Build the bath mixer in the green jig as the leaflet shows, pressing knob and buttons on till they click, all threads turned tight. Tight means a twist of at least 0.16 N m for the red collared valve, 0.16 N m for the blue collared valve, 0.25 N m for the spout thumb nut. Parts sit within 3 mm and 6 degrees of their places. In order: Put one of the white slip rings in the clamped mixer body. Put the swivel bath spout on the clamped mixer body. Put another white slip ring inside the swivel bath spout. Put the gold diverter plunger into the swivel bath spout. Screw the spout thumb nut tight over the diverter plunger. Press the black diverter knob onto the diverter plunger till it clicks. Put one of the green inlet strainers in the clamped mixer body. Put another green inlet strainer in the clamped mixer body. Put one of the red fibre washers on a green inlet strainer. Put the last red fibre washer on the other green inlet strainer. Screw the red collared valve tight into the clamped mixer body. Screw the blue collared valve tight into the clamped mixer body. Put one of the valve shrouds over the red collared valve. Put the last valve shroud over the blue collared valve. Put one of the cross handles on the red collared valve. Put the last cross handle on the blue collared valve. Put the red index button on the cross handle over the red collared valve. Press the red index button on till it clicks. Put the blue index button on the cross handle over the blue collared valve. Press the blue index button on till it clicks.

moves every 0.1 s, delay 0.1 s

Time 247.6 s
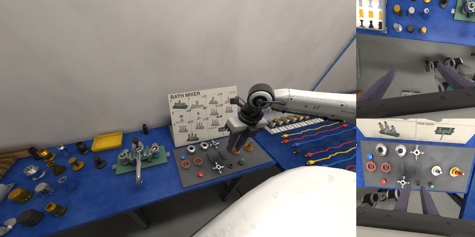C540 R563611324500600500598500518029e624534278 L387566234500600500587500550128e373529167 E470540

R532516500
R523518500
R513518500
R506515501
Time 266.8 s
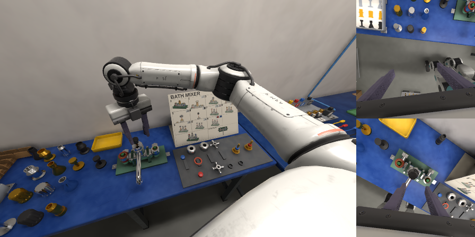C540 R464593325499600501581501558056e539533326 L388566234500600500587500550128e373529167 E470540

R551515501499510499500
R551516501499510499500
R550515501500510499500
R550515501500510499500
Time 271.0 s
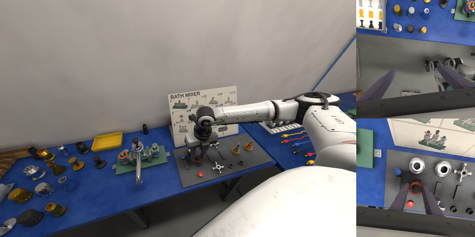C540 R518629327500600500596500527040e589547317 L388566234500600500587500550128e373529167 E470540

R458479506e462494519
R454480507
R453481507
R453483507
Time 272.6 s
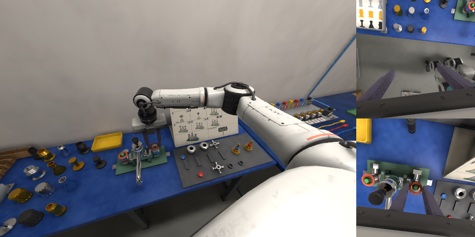C540 R468618335500600500596500527040e543546326 L387566234500600500587500550128e373529167 E470540

hold
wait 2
R500502500
R500504500
R500506500
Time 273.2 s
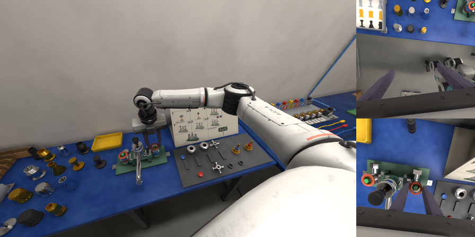C540 R468619335500600500596500527040e543547326 L387566234500600500587500550128e373529167 E470540

R500506500
R500505500
R500505500
R500504500
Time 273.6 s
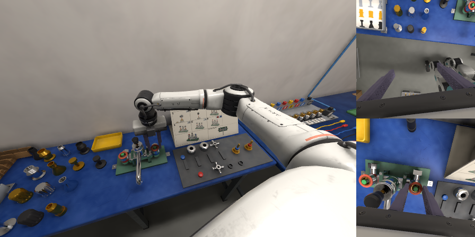C540 R468621335500600500596500527040e543548326 L387566234500600500587500550128e373529167 E470540

hold
hold
hold
R500500500500500500511
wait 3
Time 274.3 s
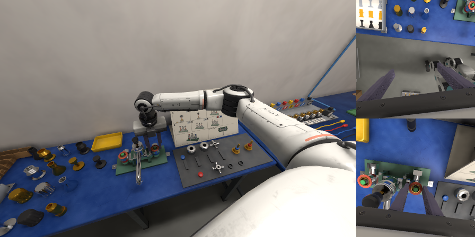C540 R468622335500600500596500527052e543548326 L387566234500600500587500550128e373529167 E470540

hold
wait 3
R502490500
R506480501
R517477502500501500500
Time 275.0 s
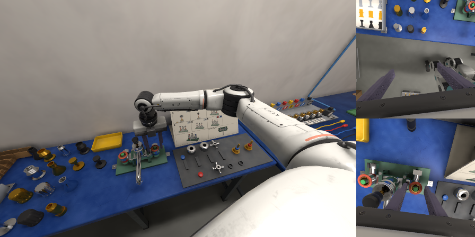C540 R469618335500600500596500527051e544546327 L387566234500600500587500550128e373529167 E470540

R529480502500502500500
R541485504499506500500
R549490504499510500500
R554494505500512500500
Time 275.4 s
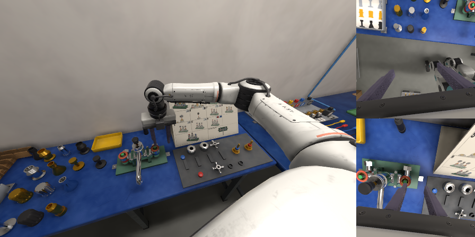C540 R483611336500600500598500520051e561543327 L388566234500600500587500550128e373529167 E470540

R555497505500514499500
R555499505499515499500
R554500505499516499500
R554500505500516499500
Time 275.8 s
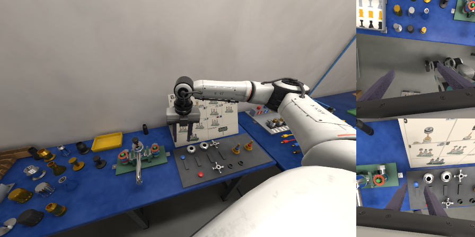C540 R508609339500600500600500498051e584542320 L387566234500600500587500550128e373529167 E470540

R555500505500515500500
R555499505499515500500
R554499505499515499500
R554499505500515499500
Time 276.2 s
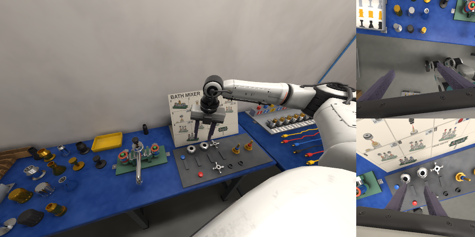C540 R532609341499600500597501475051e603540308 L388566234500600500587500550128e373529167 E470540

R554499505500515499500
R554499505500515500500
R555500505500515500500
R555500505500515499500
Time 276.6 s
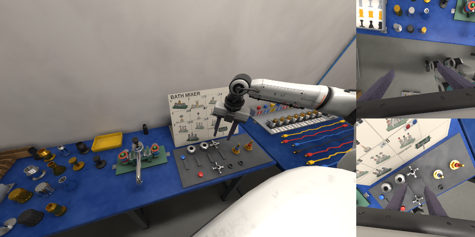C540 R556609343499600500588501453051e616537293 L387566234500600500587500550128e373529167 E470540

R554499506500515499500
R552501505500514500500e515497475
R550503504500511500500e511499479
R543505504500507499500e507499484
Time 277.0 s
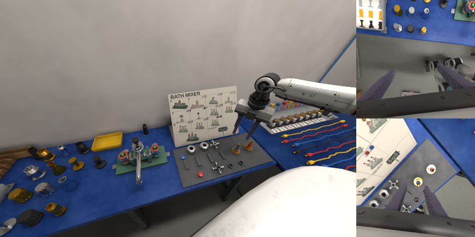C540 R580609345499600500576501435051e622535281 L388566234500600500587500550128e373529167 E470540

R535508504500504499500e505499489
R525513502
R515515502
R507515501
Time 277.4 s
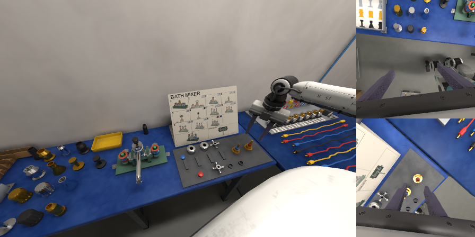C540 R594613346500600500572500431051e624534278 L388566234500600500587500550128e373529167 E470540

R502511501
R500506500
hold
hold
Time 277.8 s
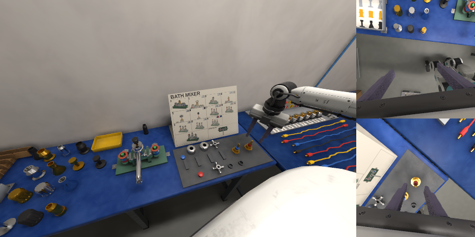C540 R595617346500600500572500431051e624534278 L387566234500600500587500550128e373529167 E470540

hold
R500508500
R500517500
R500523500
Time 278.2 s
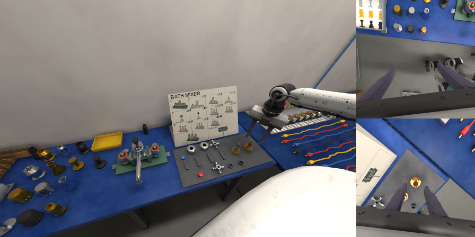C540 R595621346500600500572500431051e623535279 L388566234500600500587500550128e373529167 E470540

R500525500
R500524500
R500521499
R500516500
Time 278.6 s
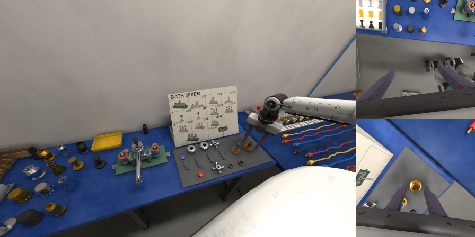C540 R595631346500600500572500431051e622535282 L387566234500600500587500550128e373529167 E470540

R500511500
R500505500
hold
hold
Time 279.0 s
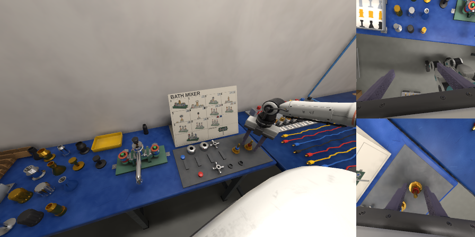C540 R595634346500600500572500431051e622535283 L387566234500600500587500550128e373529167 E470540

R500500500500501500468
hold
R500500500500500500500
hold
hold
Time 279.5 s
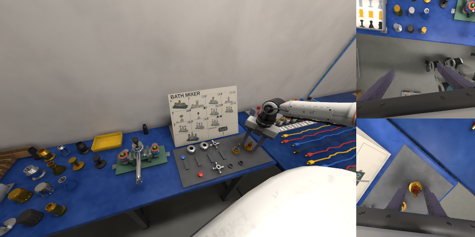C540 R595634346500600500572500431028e622535283 L387566234500600500587500550128e373529167 E470540

hold
hold
hold
R500490500500500500504
R499479500
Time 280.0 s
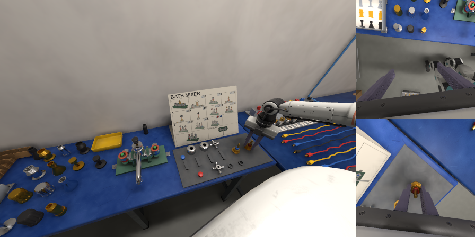C540 R595633346500600500572500431026e622535283 L388566234500600500587500550128e373529167 E470540

R498470500
R494466499
R487466498
R478469497
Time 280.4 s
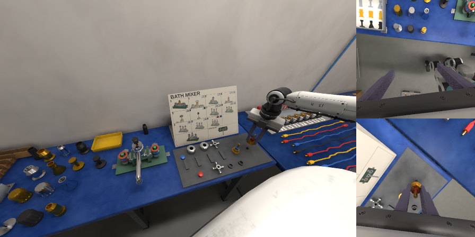C540 R592619346500600500572500431026e623534279 L388566234500600500587500550128e373529167 E470540

R468474496
R459478495
R453483494
R450487493
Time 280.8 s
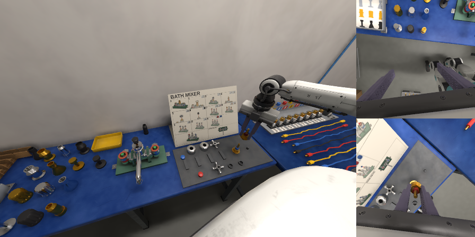C540 R575609344501600500572500431026e621535285 L387566234500600500587500550128e373529167 E470540

R449489493
R448491493
R448491493
R448491493e476501531 Le501500500
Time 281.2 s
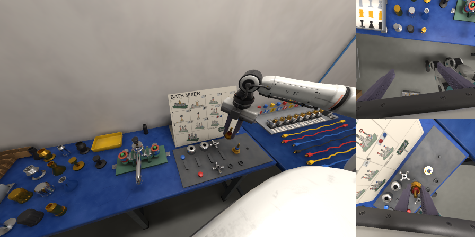C540 R552604340501600500572500431026e613538297 L387566234500600500587500550128e373529167 E470540

R449491494
R449489494
R448491492
R448491493
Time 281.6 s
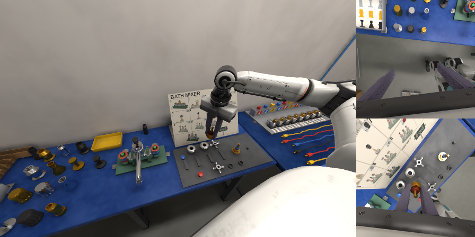C540 R529600337501600500572499431026e599538311 L388566234500600500587500550128e373529167 E470540

R448491493500501501500
R449490493
R449490494
R448490493
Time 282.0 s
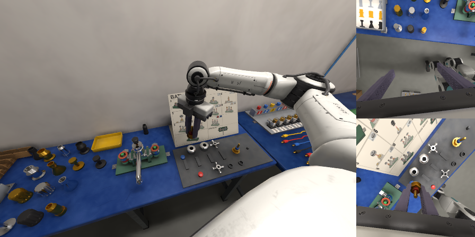C540 R506596335500600500571500430026e579537322 L388566234500600500587500550128e373529167 E470540

R448491493e452494515
R448491493e451492510
R449490493e452491506
R449490493e451493503 Le500502501
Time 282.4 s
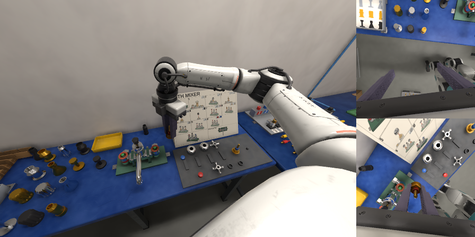C540 R483593331501600500571499430026e557535327 L388567234500600500587500550128e373531167 E470540

R448490494
R448490493
R449492493
R449492494
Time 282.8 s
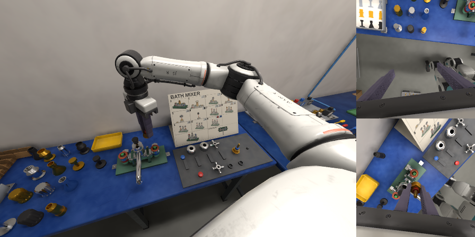C540 R460588328501600500571499430026e534531325 L387566234500600500587500550128e373529167 E470540

R452496494
R457501495
R463508496
R469515497
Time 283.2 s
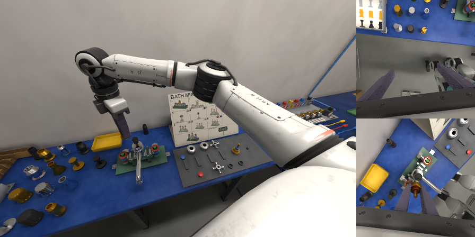C540 R441588326501600500571499430026e514530318 L388566234500600500587500550128e373529167 E470540

R476524498
R483530499
R490533499
R496534500
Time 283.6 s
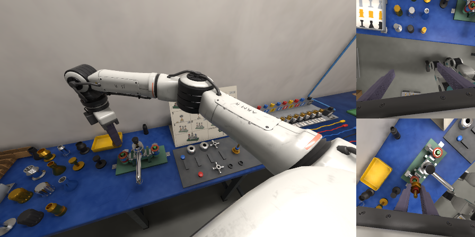C540 R432600325500600500571500430026e507536313 L387566234500600500587500550128e373529167 E470540

R499531500
R500525500
R500517500
R501511500
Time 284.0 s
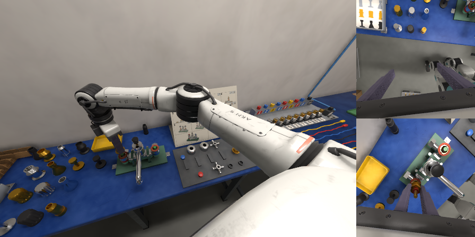C540 R432612325500600500571500430026e506542313 L387566234500600500587500550128e373529167 E470540

R500505500
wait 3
R500500500
hold
R500502500
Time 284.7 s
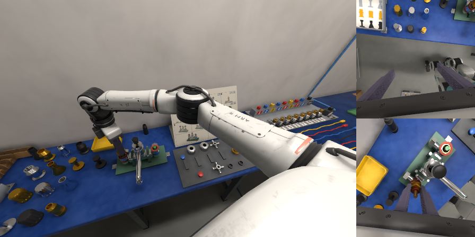C540 R432613325500600500571500430026e506543313 L387566234500600500587500550128e373529167 E470540

R500504500
R500505500
R500505500
R500505500
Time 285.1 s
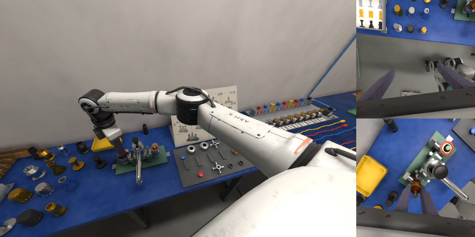C540 R432615325500600500571500430026e506544313 L387566234500600500587500550128e373529167 E470540

R500505500
R500504500
R500504500
R500504500
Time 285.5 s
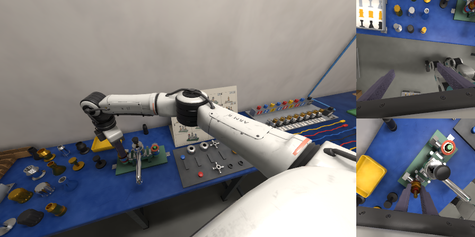C540 R432617325500600500571500430026e506545312 L387566234500600500587500550128e373529167 E470540

hold
hold
R500501500500525500500
R500501500500549500500
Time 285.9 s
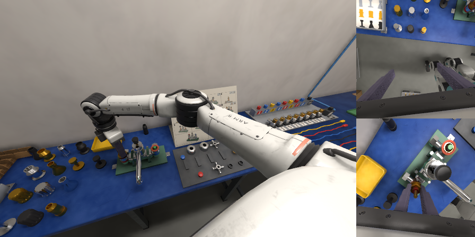C540 R432618325500600500560500420026e506545312 L387566234500600500587500550128e373529167 E470540

R500501500500557500500
R500501500500557500500
R500501500500558500500
R500501500500558500500
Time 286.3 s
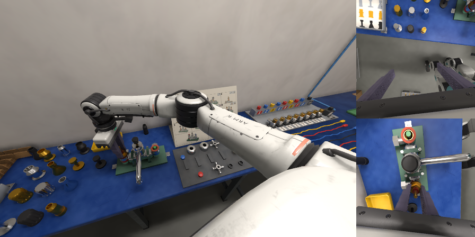C540 R432618325500600500477500403026e506545312 L387566234500600500587500550128e373529167 E470540

R500501500500557500500
R500501500500557500500
R500501500500558500500
R500501500500558500500
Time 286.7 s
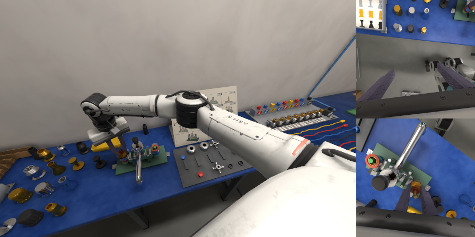C540 R432618325500600500411500455026e506546312 L387566234500600500587500550128e373529167 E470540

R500501500500558500500
R500501500500558500500
R500501500500557500500
R500501500500557500500
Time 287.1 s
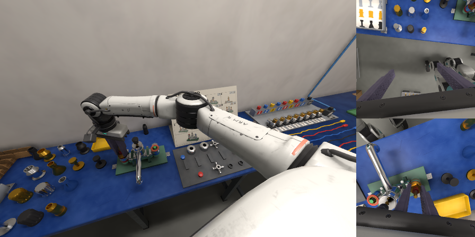C540 R432618325500600500408500540026e506547312 L387566234500600500587500550128e373529167 E470540

R500501500500558500500
R500501500500554500500
R500501500500533500500
R500501500500511500500
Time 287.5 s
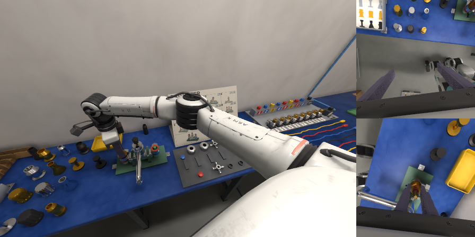C540 R432618325500600500458500591026e506547312 L387566234500600500587500550128e373529167 E470540

R500501500500502500500
hold
R500501500500500500512
hold
hold
